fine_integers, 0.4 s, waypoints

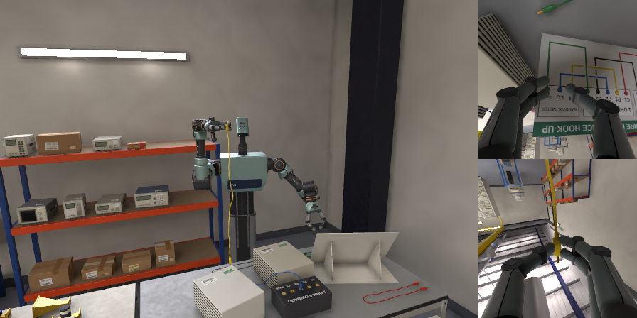R 593 -136 828, 83 55 2, -55 83 5, 6, tips 0 -12 144, 12 11 145, -12 11 146. L 491 370 229, 40 8 -91, -1 100 9, 24, tips 0 21 145, 12 -20 147, -12 -20 147. Base. Camera 1961 -205 939, -98 9 -19, 10 99 -2
59261,-13585,82783,-4202,15186,4987,557,0,-1190,14408,1152,1083,14548,-1151,1071,14555,49086,37006,22893,93,27231,1198,2375,0,2098,14541,1152,-1982,14663,-1152,-1991,14669,0,0,0

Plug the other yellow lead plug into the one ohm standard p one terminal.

59273,-1073,86468,-6800,12949,8916,0,0,927,13300,1151,-782,13657,-1152,-652,13744,52240,30381,24097,1445,26713,-2628,2365,0,2184,14509,1151,-1974,14668,-1152,-2055,14683,-3,8,2
